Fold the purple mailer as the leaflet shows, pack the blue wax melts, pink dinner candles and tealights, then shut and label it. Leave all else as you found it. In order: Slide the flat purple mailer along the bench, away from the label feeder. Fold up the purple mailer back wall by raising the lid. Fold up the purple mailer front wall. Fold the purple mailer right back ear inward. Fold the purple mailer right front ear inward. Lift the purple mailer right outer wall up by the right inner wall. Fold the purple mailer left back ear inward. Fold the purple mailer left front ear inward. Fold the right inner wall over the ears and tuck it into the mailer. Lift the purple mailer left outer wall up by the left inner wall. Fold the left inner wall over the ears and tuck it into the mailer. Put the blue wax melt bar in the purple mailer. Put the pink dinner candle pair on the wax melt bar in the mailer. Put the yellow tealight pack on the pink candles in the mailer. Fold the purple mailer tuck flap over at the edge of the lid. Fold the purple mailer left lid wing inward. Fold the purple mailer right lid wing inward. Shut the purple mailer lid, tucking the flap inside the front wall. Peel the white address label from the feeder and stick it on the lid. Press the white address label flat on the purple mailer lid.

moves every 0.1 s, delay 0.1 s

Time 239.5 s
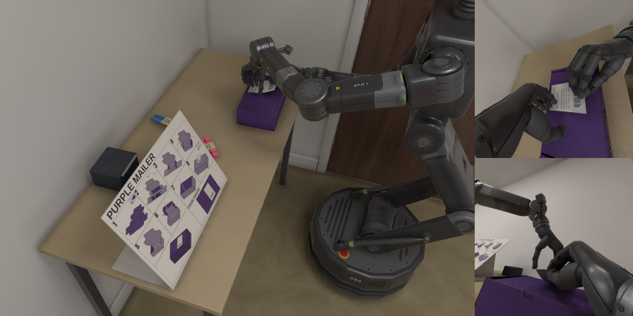C546 R535714563423531444455412512000t516542624i522553625m504554625r488553621l472552609e654716569 L517715559506599487527486405047t515484624i521422626m504423625r488421622l473420609e553663472

L502515505
L501513501
L500508499m500499500
hold
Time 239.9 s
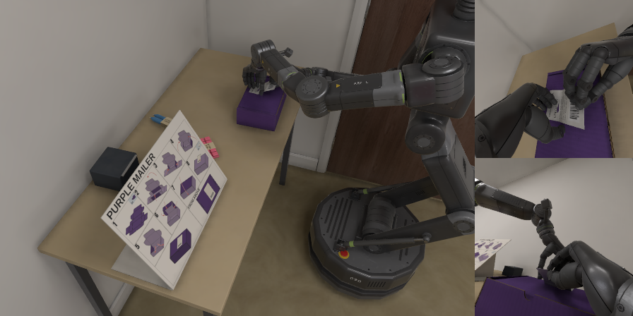C546 R535714563423531444455412512000t516541624i522553625m504554625r488553621l472552609e654716569 L518719562505599488528487405045t515484624i521424625m504425625r488421622l473420609e554665474

Rt501508497m500499500l500499500
Li500496501m500496501
Lm500495501
Rt501504499i499497499 Li500495501
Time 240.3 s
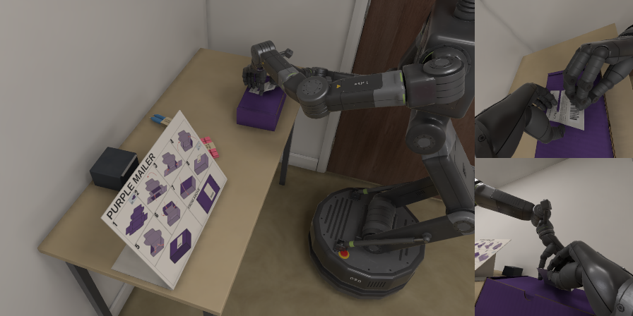C546 R535714563423531444455412512000t516541624i522553625m504554625r488553621l472551609e654716569 L518719562505599489528488405044t515484624i521425625m504425624r488421622l473420609e554665474

R500498500t500500501i500499500m500500499l500501500 Li500494501m500495502
Rt500499500i500501500m500501500r500501500l500502500 L501507497m500495502
Rt500498500i500502500m500502500r500502500l500503500 Li500494501
Rt501498499i500503499m500503500r500503500l500503500 Li501493501m500495502
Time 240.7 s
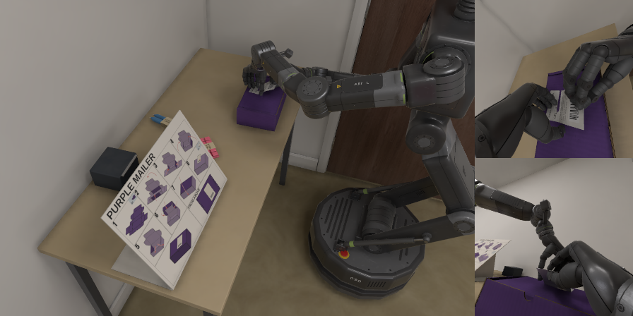C546 R535713563423531444455412512000t515540624i522554625m504554624r488554621l472552609e654716569 L518719562505599489528488405045t515484624i521425625m504424625r488421622l473420609e554665474

Rt501497500i500503500m500504500r500504500l500504500 Lm500494502
Rt500490500i500509500m500509500r500509500l500510500 Li501493500
Rt500488500i500508501m500508501r500509501 Li500492500
Rt500488500
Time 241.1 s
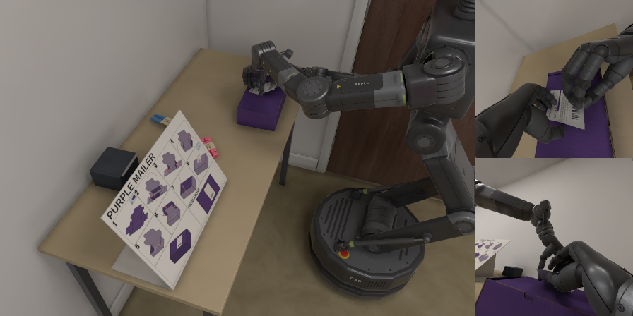C546 R535713563423531444455412512011t515534624i521560625m504561625r488560621l472559609e654716569 L518719562505599489528488405046t515484624i521424625m504423625r488421622l473420609e554665474

R500500500t500492500l500506500
Rt500495500i500501500r499501500 Lm500494502
R500499500t500498500
R500498500 Lm500493502
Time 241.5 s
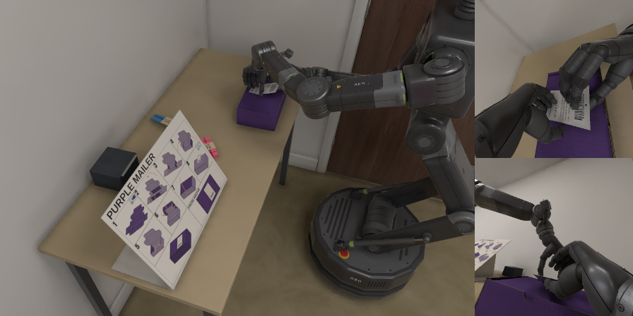C546 R535714563423531444455412512025t515524624i521564625m504564625r488565622l472567609e654716569 L518719562504599489528488405047t515484624i521422625m504423625r488421622l473420609e554665474

Rt500502500
R500498501t500503500
Rt501504500 Li500494501
R502498500t501504500
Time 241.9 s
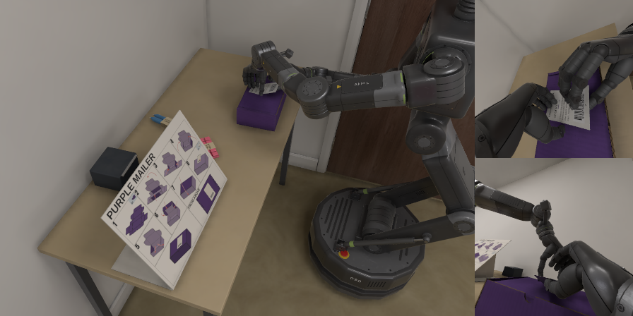C546 R535713563423531444455412512024t514525624i521564625m504564625r487565622l472567609e654716569 L518719562504599489528488405047t515484624i521422625m504423625r488421622l473420609e554665474

R506499499t501504500 Lm499492502
R511499497
R515498497t503504500e517503503
R519497496501501500500e523503508 Lm500493502
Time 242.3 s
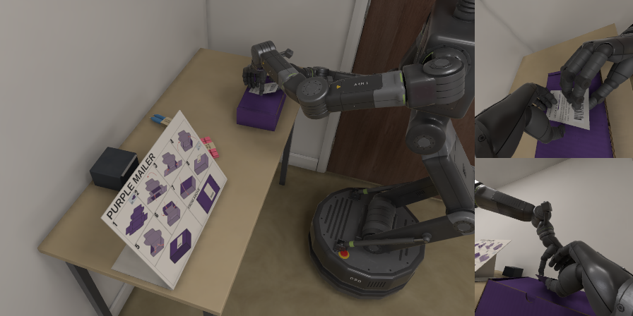C546 R537713562423531444455411512022t512527624i521564625m504564625r487565622l472567609e657716569 L518719562505599489527488405048t515484624i521421626m504421625r488421622l473420609e554665474

R520498495503503499500t505503500e526503507
R518502493507506499500t501500500e527503498 Li500498500
R517504491511510499500e528503489 Lm500496502
R516506490514513499500t499499500 Li500501500m500497502
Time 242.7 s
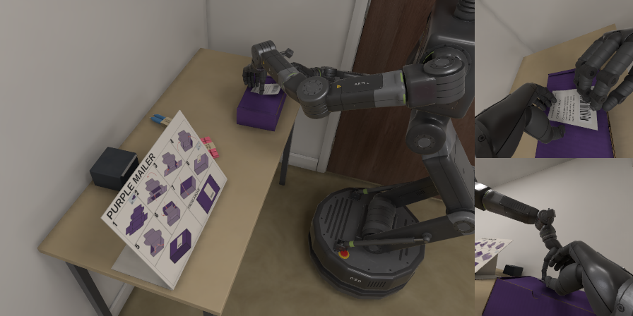C546 R544713560421535450455411509019t516530625i521564625m504564625r487565622l472567609e668718569 L518719562504599489528489405050t515484624i521418626m504420625r488421622l473420609e554665474

R517506490515514499500
R517506490515514499500 Li500502500m500498502
R517506489515514499500 Li500502500
R514510491514513499500 Li500503500m500498502
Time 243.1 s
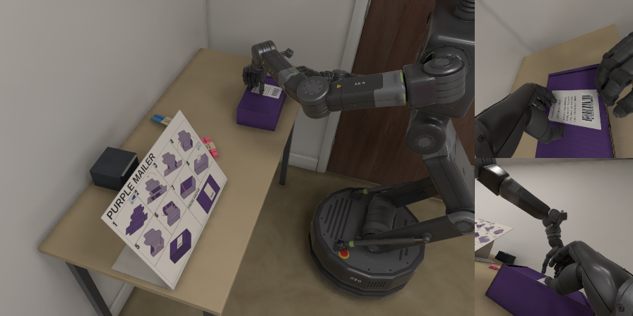C546 R550716557414544472454411500020t515529625i521564625m504564625r487565622l472567609e678718560 L518719562504599489528489405050t515484624i521419626m504420626r488421622l473420609e554665474

R510519493511510499500e513498466 Li500503500m500498502
R504528497507506500500e503498471 Li500504500
R499535499e495500482 Li500502500m500499502
R493532502e489501495
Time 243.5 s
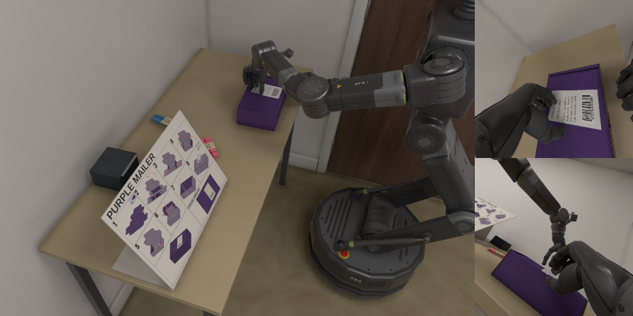C546 R553723556412547489454412494020t515529625i521564625m504564625r487565622l472567609e681718550 L518719562504599489528489405048t515484624i521422626m504420626r488421622l473420609e554665474

R488524503e486502505 Lm500500501
R488513504e488501508
R493506502e493501506 Lm500500501
Re498500503 Lm500501502
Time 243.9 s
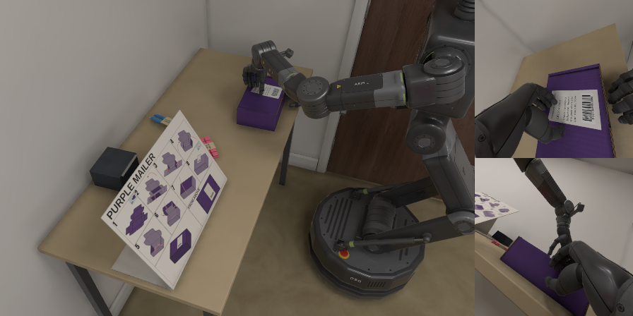C546 R550732557412546489454411494020t515529625i521564625m504564625r487565621l472567609e677718551 L518719562504599489528489405047t515484624i521423626m504421625r488421622l473420609e554665474

R499501500 Li500499500
hold
R499500500 Lm501501501
Rr500501501
L501506496m501502501
L501503496
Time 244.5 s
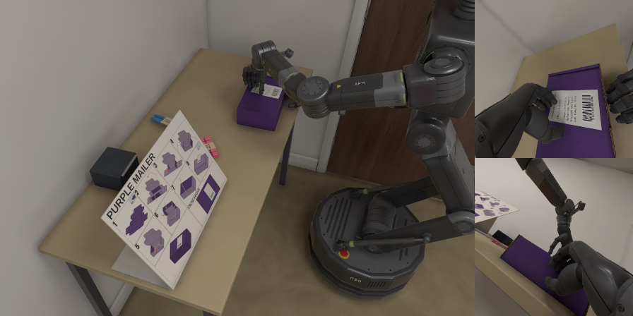C546 R550732557412547489454412494020t515529625i521564625m504564625r487564621l472567609e677718551 L518719562504599489528489405048t515484624i521422626m504421625r488421622l473420609e554665474

Rr500502501 L499503496
L498503496
L496503497
Rr500502500 L496503497m499501501
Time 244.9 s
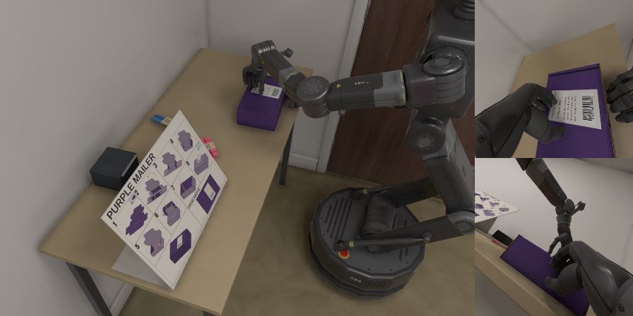C546 R550732557412547489454412494020t515529625i521564625m504564625r488565622l472567609e677718551 L517719562505599488527488405047t515484624i521422626m505422626r488421622l473420609e554664475

Rr500502500 L495503497
L495503497
Lm499498500
Rr500502500
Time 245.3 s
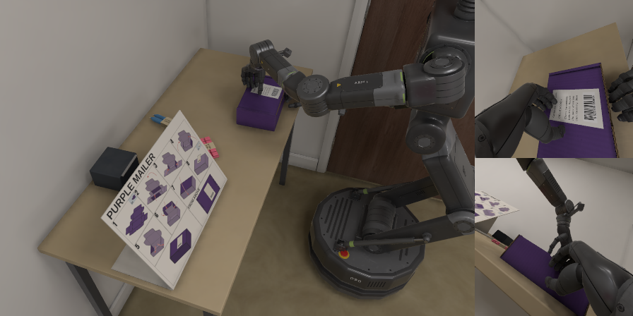C546 R550732557412547489454412494020t515529625i521564625m504564625r488565622l472567609e676718551 L516719562505599488527487405046t515484624i521422626m505425626r488421622l473420609e554664476

Lm499496500
hold
hold
L499495498i499500499m499497500
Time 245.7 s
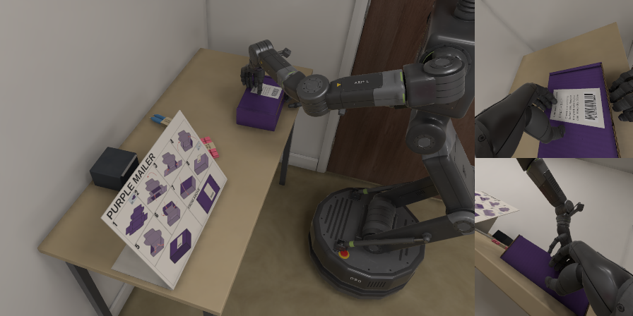C546 R550732557412547489454412494020t515529625i521564625m504564625r488566621l472567609e676718551 L516719562505599488527487405047t515484624i521422626m504423625r488421622l473420609e554664476

L501488497
Rr500501501 L512488496m500498501
L526495494m501501500
L536502492i500500501
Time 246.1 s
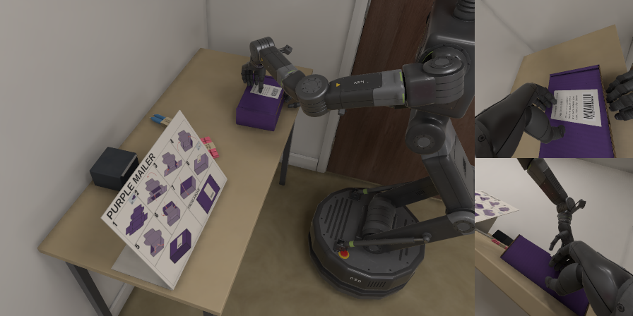C546 R549732557412547489454412494020t515529625i521564625m504564625r488566622l472567609e676718551 L520716561505599487528486405048t515484624i520422625m503421626r488421622l473420609e553664472

L536503492e498506479
Rr500499500 L524505495
L511508498
L502511500
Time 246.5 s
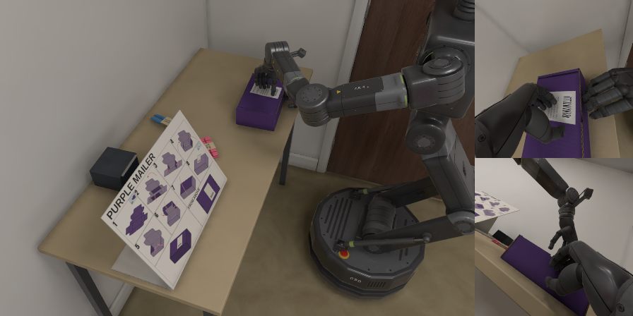C546 R550732557412547489454412494020t515529625i521564625m504564625r488566622l472567609e676718551 L529718558505599487528486405047t515484624i520422626m504422625r488421622l473420609e553666466

L500510500
L500507499
L500506498i501498500
L500499498
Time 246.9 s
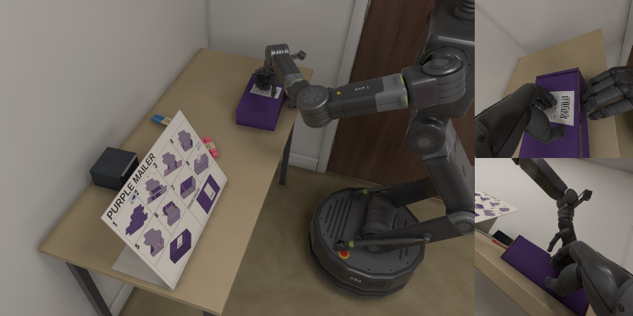C546 R550732557412547489454412494020t515529625i521564625m504564625r488566622l472567609e676718551 L529719559505599488528488405046t515484624i520424625m504424625r488421622l473420609e553667466

L497492499m500498501
L482491504i501498500
L467494510
L471505509i499500500
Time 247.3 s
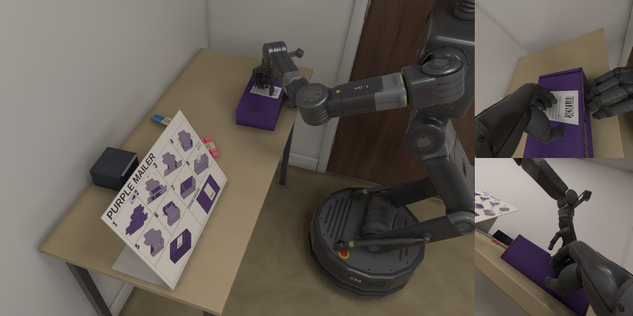C546 R549732557412547489454412494020t515529625i521564625m504564625r488566622l472567609e676718551 L523717560505599487528486405048t515484624i522422625m504421626r488421622l473420609e553665470

L487512504i499501500m500501500
L508511498
L520508492
L529507490
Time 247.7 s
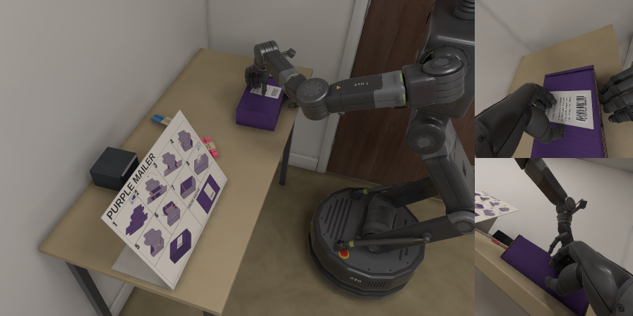C546 R550732557412547489454412494020t515529625i521564625m504564625r488566622l472567609e676718551 L522719561505599488528488405046t515484624i520423625m504424625r488421622l473420609e554666471

L531507489m500498501
L531507490i501500501m500498501e499504484
L531507490m501497501
L531506490
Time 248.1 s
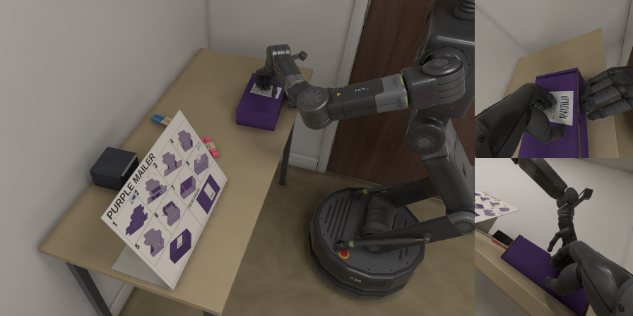C546 R550732557412547489454412494020t515529625i521564625m504564625r488566622l472567609e676718551 L532719558504599489528488405047t515484624i520422626m504423625r488421622l473420609e553667464

L530507490i501500500
L521506493
L512506495i501500500
Lm500499501
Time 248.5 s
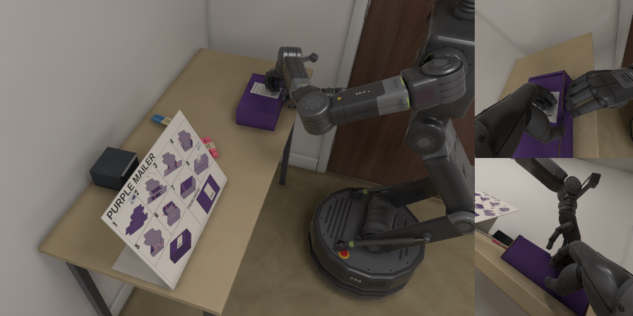C546 R550732557412547489454412494020t515529625i521564625m504564625r488566622l472567609e676718551 L539719556504599489528488405047t515484624i521422625m504422625r488421622l473420609e553669461

hold
hold
R509490502t500494500i500506500m500506500r500505500l501505500 L502493494t500506500i501493500m500493501r500494500l500494500
R517481506t500489500i500511500m500511500r500510500l501511500 L501480488t500510500i501487500m500487501r500490500l500490499
R523474518t500485500i500515500m500514500r500513500l500515500 L500471479m500487500
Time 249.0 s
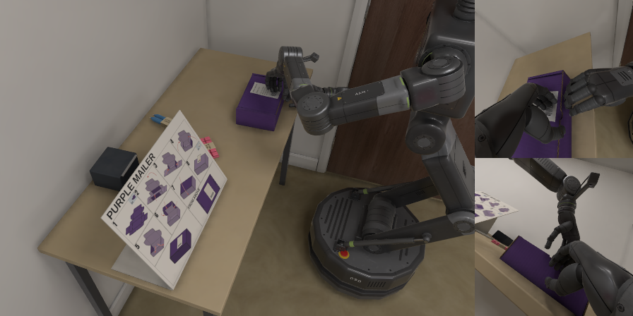C546 R552729558412547489453412494030t515524625i521569625m504569625r488570622l473572609e680718553 L540717554505599488528487405058t515489624i522416626m504415626r488416622l473414609e553668459

R523472530m500511500r500511499 L502469471i499495500m500495500
R523472541e525494547 L502473462i499500500m500501499
R520474541e522492547 L502475457
R514482529r500501500e515493532 L502477454m500502500
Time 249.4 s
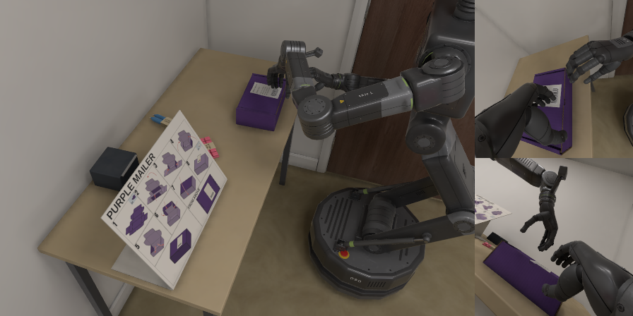C546 R561719571412547489453412494051t515514625i522580625m504580625r488581621l472583609e690716569 L540707541505599487528486405068t515494624i521411626m504411625r488412622l473410608e552663447

R506491513 L503479456m500501500
L502486470i500501500
hold
L500499498
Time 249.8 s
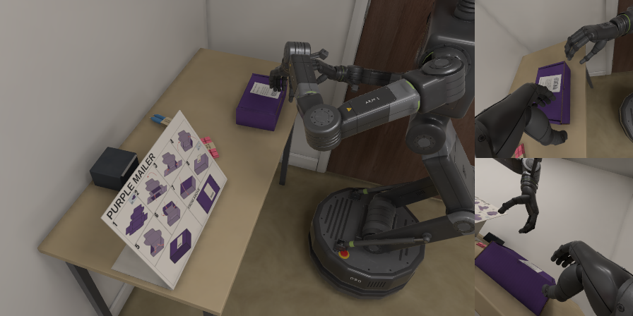C546 R562717574412547489454412494052t515513625i522580625m504580625r488581621l472583609e691715572 L541701529505599488528487405068t515494624i521412626m504412625r488412622l473410608e553660435

hold
hold
hold
hold
R500501500
